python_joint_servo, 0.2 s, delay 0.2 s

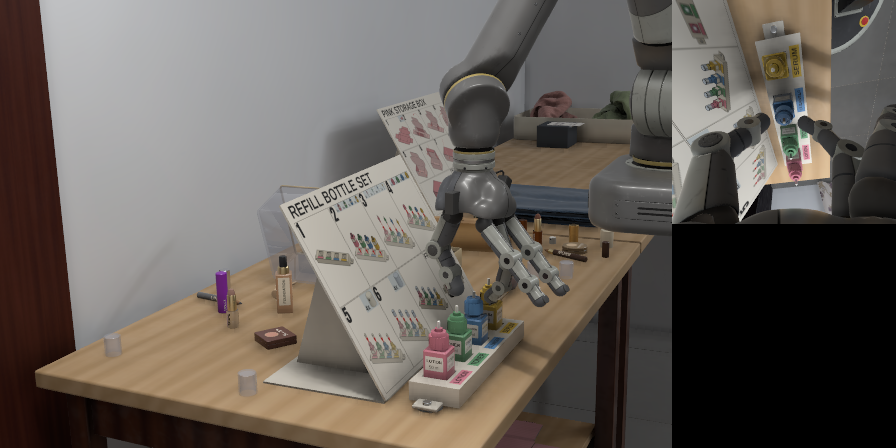R joints -75 21 -20 129 4 37 -132, 282 342 115, 0 1 -100, -97 23 0, 37, tips 0 -31 176, 30 124 158, 0 29 178, -30 125 157. Torso joints 748. Base. Camera -167 1629 543, 45 -86 -24, -89 -46 -3
arm.servo_j([-1.311, 0.363, -0.350, 2.246, 0.068, 0.651, -2.298])
arm.gripper.move(0.037)
arm.move_thumb(0.000, -0.031, 0.176)
arm.move_index(0.030, 0.124, 0.158)
arm.move_middle(0.000, 0.029, 0.178)
arm.move_ring(-0.030, 0.125, 0.157)
torso.move(0.748)
base.move(0.000, 0.000, 0.000)

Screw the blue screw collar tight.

arm.servo_j([-1.231, 0.394, -0.261, 2.246, 0.049, 0.605, -2.642])
arm.gripper.move(0.026)
arm.move_thumb(0.000, -0.026, 0.176)
arm.move_index(0.030, 0.125, 0.157)
arm.move_middle(0.000, 0.022, 0.178)
arm.move_ring(-0.030, 0.125, 0.158)
